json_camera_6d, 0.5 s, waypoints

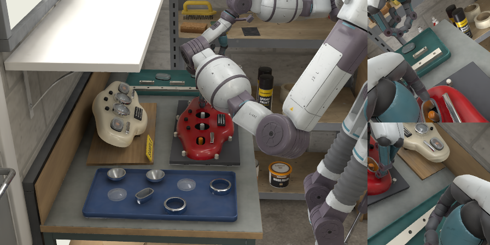R 114 -237 2124, 1 88 48, -93 18 -32, 0, tips 24 48 133, 28 65 135, 9 54 86. L 68 -89 1957, 0 88 48, -7 48 -88, 34, tips 22 -20 154, 22 -94 154, 9 -56 79. Base. Camera 925, -1 -88 -48
{"right": {"position": [0.114, -0.237, 2.124], "rotation": [0.367, 0.442, -0.819, -0.930, 0.185, -0.317], "gripper": 0.000, "thumb": [0.024, 0.048, 0.133], "index": [0.028, 0.065, 0.135], "middle": [0.009, 0.054, 0.086]}, "left": {"position": [0.068, -0.089, 1.957], "rotation": [0.997, 0.038, -0.060, -0.071, 0.476, -0.876], "gripper": 0.034, "thumb": [0.022, -0.020, 0.154], "index": [0.022, -0.094, 0.154], "middle": [0.009, -0.056, 0.079]}, "base": [0.000, 0.000, 0.000]}

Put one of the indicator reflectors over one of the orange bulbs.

{"right": {"position": [0.114, -0.238, 2.124], "rotation": [0.367, 0.442, -0.818, -0.930, 0.184, -0.317], "gripper": 0.000, "thumb": [0.025, 0.050, 0.132], "index": [0.028, 0.063, 0.135], "middle": [0.008, 0.054, 0.086]}, "left": {"position": [0.068, -0.100, 1.951], "rotation": [0.998, 0.038, -0.059, -0.070, 0.478, -0.876], "gripper": 0.042, "thumb": [0.022, -0.015, 0.154], "index": [0.022, -0.099, 0.154], "middle": [0.009, -0.055, 0.079]}, "base": [0.000, 0.000, 0.000]}
